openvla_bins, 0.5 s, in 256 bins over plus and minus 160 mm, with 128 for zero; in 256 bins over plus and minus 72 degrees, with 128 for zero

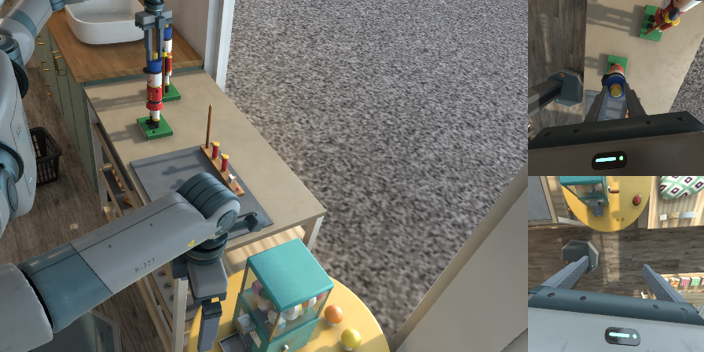R -118 227 750, -16 73 67, 33 68 -66, 128. L -410 -452 1616, -17 73 67, 64 -43 63, 36. Base. Camera 1168, 16 -73 -67

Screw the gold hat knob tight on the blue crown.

128 128 128 128 128 128 255 128 128 128 136 96 100 71 128 128 128
